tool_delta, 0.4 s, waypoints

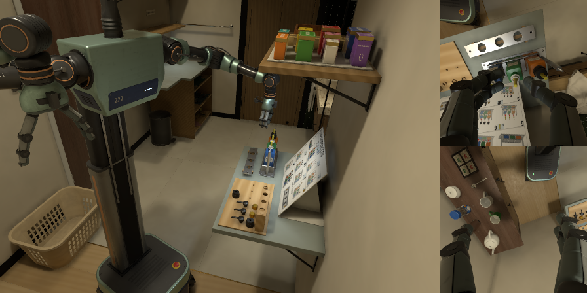R -358 331 555, 0 100 0, 57 0 82, 126, tips 0 -75 146, 12 74 147, -12 74 147. L 263 646 1354, 1 100 1, 54 -1 84, 31, tips 0 25 145, 12 -24 146, -12 -23 146. Base. Camera 882, 1 51 86, 100 -3 0

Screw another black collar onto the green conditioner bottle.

R499500500 L494342553501500518501t500500500i500500500m500499500 B500500500
